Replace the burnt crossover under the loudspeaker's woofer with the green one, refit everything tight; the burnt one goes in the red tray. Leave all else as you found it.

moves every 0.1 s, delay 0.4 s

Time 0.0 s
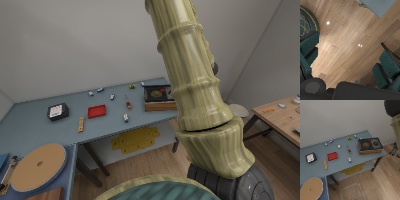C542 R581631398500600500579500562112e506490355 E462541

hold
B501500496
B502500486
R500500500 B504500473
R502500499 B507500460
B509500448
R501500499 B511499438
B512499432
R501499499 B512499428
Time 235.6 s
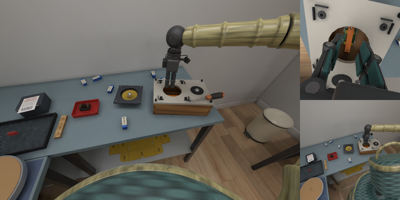C546 R525599382500600500521500598038e630523325 E503546

R473501502500519500500e476491510
R473500502501518500500e475491509
R473499502501518500500e475491509
R473500501500519500500e474491509
R473500502500519500500e474492508
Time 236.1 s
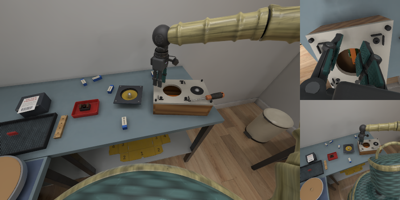C546 R511600384500600500555500584038e616518331 E503546

R473500502500518500500e474493507
R473500502500518500500e473491506
R473499502500519500500e473491506
R473499502501519500500e474493505
R473500502501518500500
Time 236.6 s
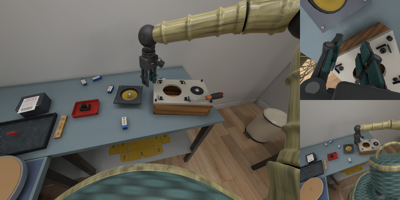C546 R497599385500600500578500563038e605514335 E503546

R473500502500518500500
R472499502500519501500
R473500502500519500500e474495504
R475501502500518500500
R478511501500515500500
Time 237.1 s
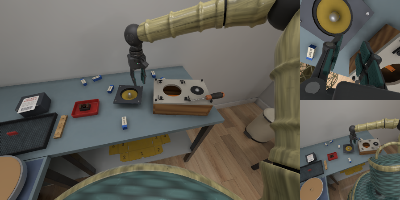C546 R481599386501600500596499528038e586508338 E503546

R483525501501511500500
R490526500501506500500e488509507
R497514501e498508505
R500503500500500501500e501502501
R500499499e501500500
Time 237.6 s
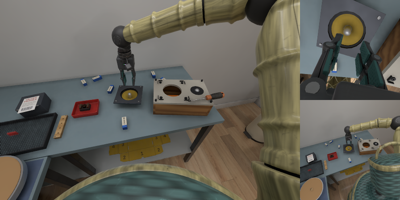C546 R469603387501600500600499500038e575507340 E503546

hold
hold
hold
hold
hold
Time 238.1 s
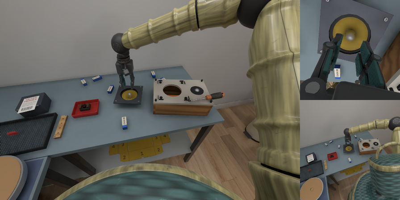C546 R468608387500600500600500497038e572509342 E503546

R501515500
R501530500
R500538500e495517510
R500535500e496517510
R500525499e496512507
R500514500e498507504
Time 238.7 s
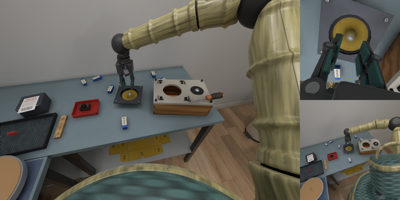C546 R468612387500600500600500497038e570511343 E503546

R500507500
hold
hold
R500499500500500500462
R500499500
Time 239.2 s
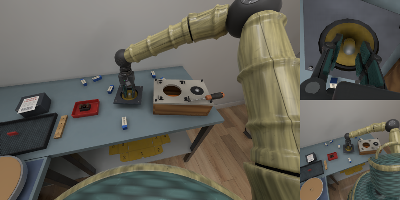C546 R468627387500600500600500497038e569518347 E503546

hold
hold
R500499499
R500492500
R500485500
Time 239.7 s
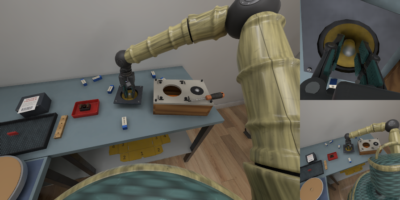C546 R468627387500600500600500497022e569518347 E503546

R499479500
R499479499
R500482500e503495497
hold
hold
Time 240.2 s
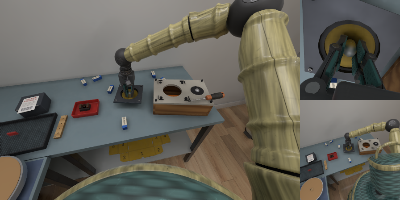C546 R468624387500600500600500497022e569516346 E503546

hold
hold
hold
R500496499
R500495498
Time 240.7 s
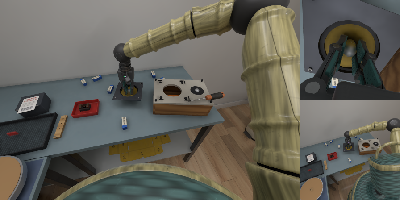C546 R468619387500600500600500497022e570514344 E503546

hold
hold
hold
R499490500
R499482500
R500472499
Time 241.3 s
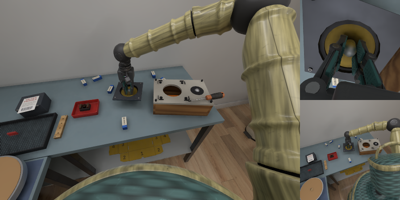C546 R468619386500600500600500497022e570514344 E503546

R500465499e505488492
R501460500e506487491
R502458500e506485490
R506463499
R510470498
R518478498
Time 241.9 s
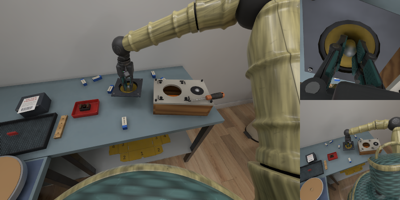C546 R468609386500600500600500497022e572509342 E503546

R525483498e524494491
R534489497e532498491
R542494496e537498489
R546497495e540499486
R547496495e541499484
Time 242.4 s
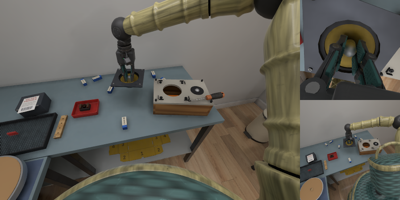C546 R473593386500600500600500497022e577502336 E503546

R549496495e541500483
R549496496e541501482
R548496496e540503481
R548496496e539504480
R544496496e536505480
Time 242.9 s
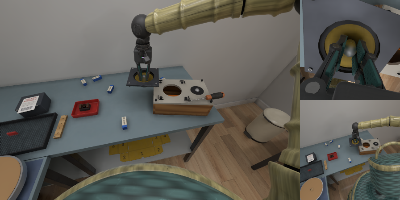C546 R495591384500600500600500497022e598502330 E503546

R539496496
R532497497500499500500
R524498497
R515502498
R510507499e507506499
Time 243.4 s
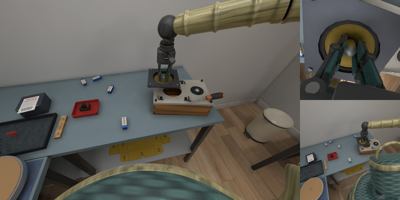C546 R523591382500600500600500497022e623505318 E503546

R504513499e504508503
R501517499e501508505
R500517499
R499514500
R499511499
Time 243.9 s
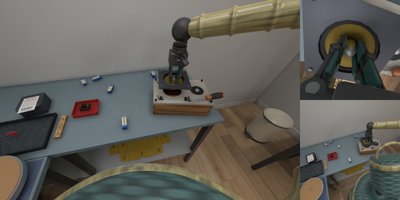C546 R534595382500600500600500498022e629508315 E503546

R499510499
R500505499
hold
hold
hold
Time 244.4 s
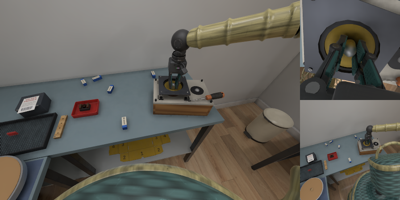C546 R534604382500600500600500498022e629510317 E503546

hold
hold
R499498499
R499499499
R499500500
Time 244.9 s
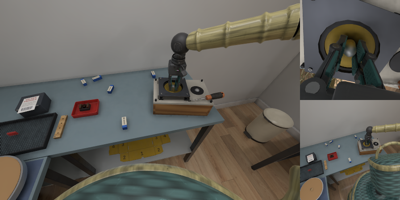C546 R534606382500600500600500498022e629511318 E503546

R500500500e501504502
R500500499
R500500499500501500500
hold
hold
hold
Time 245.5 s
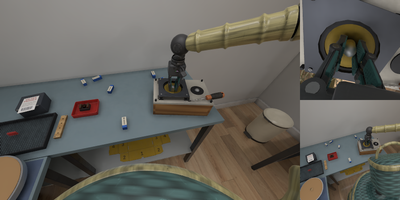C546 R534608382500600500600500498022e629512318 E503546

hold
R499498499
R499500499
R499501499
R500500500
R500501500
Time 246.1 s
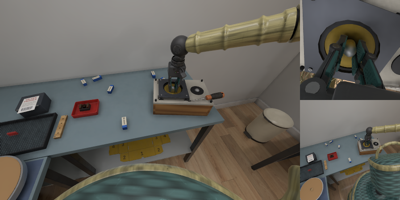C546 R534609382500600500600500497022e629512319 E503546

R500502500
hold
hold
hold
R500500499500499500516
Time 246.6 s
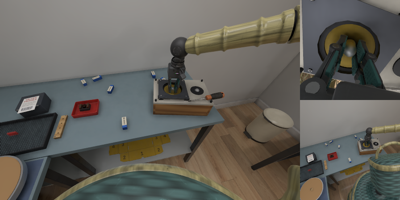C546 R534611382500600500600500497022e629513319 E503546

R500501499
R500499499
R499497499500501500500
R499496498500501499540
hold
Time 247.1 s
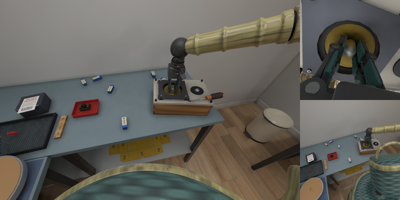C546 R534611382500600500600500498038e629513319 E503546

R499499500500500500500
hold
R500500500500500500510
hold
hold
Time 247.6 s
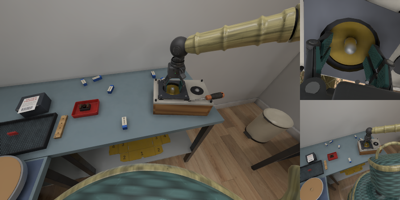C546 R534610381500600500600500497079e628512319 E503546

hold
hold
R500499500
hold
R501499501
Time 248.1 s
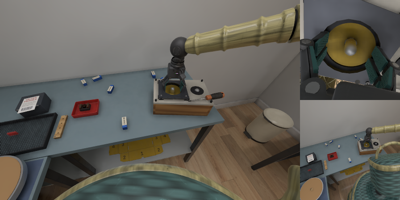C546 R534610381500600500600500497087e628512319 E503546

R501500502
hold
R500501501
R500501501500500500490
R500501501500500500490
R501501501500499500460
R501501500500499500460
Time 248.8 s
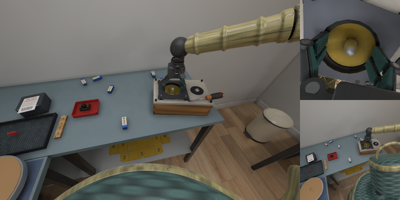C546 R534610382500600500600500496087e628512319 E503546

R500502500500500500460
hold
hold
hold
hold
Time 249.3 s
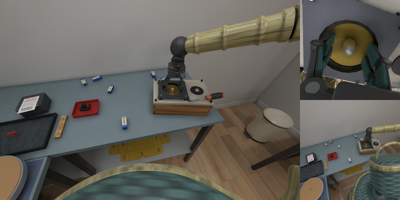C546 R534610382500600500600500496039e628512320 E503546

hold
hold
hold
R500498498
R500497497500500500540
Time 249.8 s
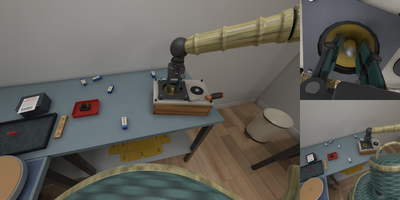C546 R534611382500600500600500496038e628512319 E503546

R500497498500500500540
R499499499500500500538
R499500500
R500500500500500500508
R500499500
hold
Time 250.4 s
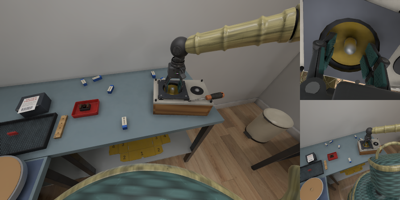C546 R534610381500600500600500496073e628512319 E503546

hold
hold
R500499500
Re501503501
R500500501
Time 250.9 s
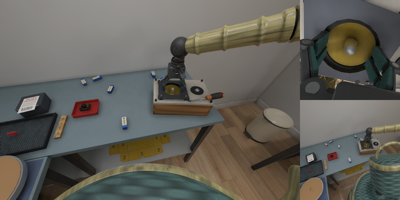C546 R534610381499600500600501496086e628512319 E503546

R500500502
hold
R501500502
R501501502
R501502502500499500460
R500502502500499500460
R500502501500499500460
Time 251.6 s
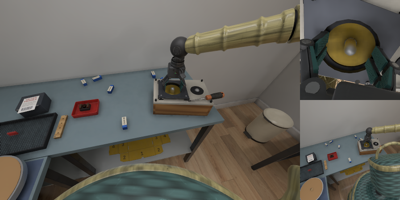C546 R534610382500600500600500496087e629512319 E503546

R499503500500499500466
hold
hold
hold
hold
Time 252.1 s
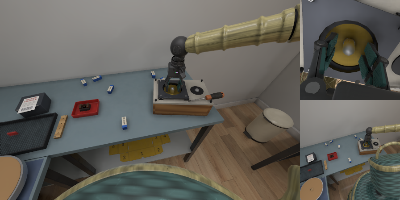C546 R534610382500600500600500496045e628512320 E503546

hold
hold
R499498498
R499497497500500500540
R499498497500500500540
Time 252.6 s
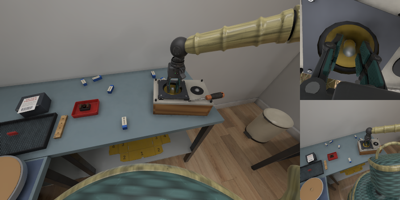C546 R534610382500600500600500497038e628513320 E503546

R500499499500500500539
hold
hold
hold
R499500500500500500509
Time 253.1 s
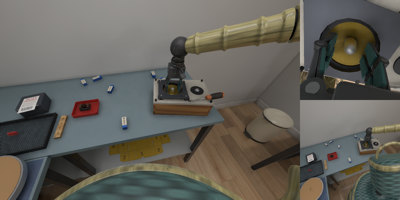C546 R534609381500600500600500497071e629512319 E503546

R499500500
hold
hold
hold
hold
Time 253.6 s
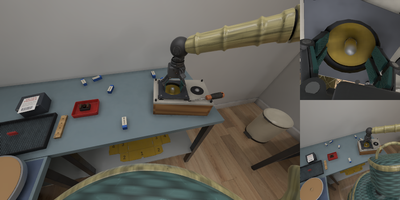C546 R533610381500600500600500497087e629512319 E503546

R501499500
R501499501
R500500502
R500500502
R501500502
R501501502
R501502502501499499460
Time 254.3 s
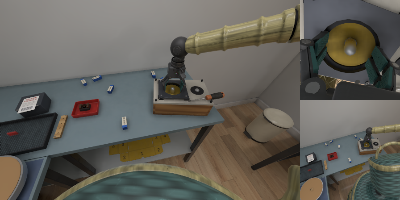C546 R534610382499600500600501496087e628512319 E503546

R501502502501499499460
R500501501500499500460
R502503500499500500469
hold
R499500500500500499500
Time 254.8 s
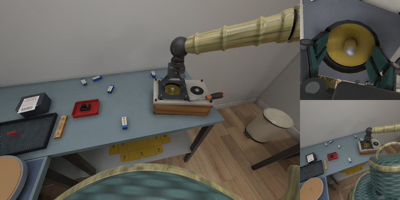C546 R533610382500600500600500496078e628512319 E503546

hold
hold
hold
hold
hold
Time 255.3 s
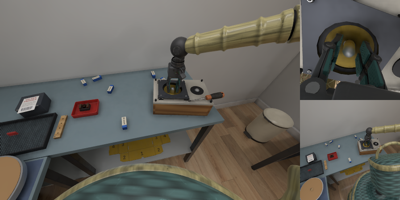C546 R534610382500600500600500497038e628512320 E503546

hold
hold
hold
hold
hold
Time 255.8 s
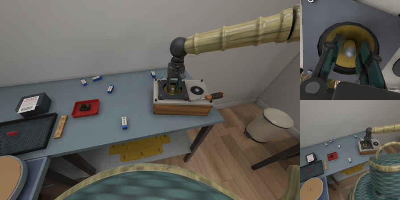C546 R534611382500600500600500497038e628512320 E503546

R500497498500500500522
R499494496
R499495497
hold
R502500503
R504500505e504504500
R503499504
R502500502
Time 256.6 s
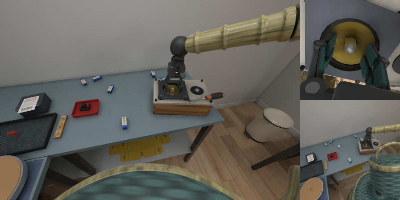C546 R534609381500600500600500497060e628511319 E503546

hold
R500499501
R501499502
hold
R501500501
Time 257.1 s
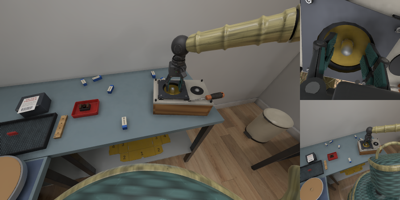C546 R535609383500600500600500497060e629512319 E503546

hold
hold
hold
hold
hold
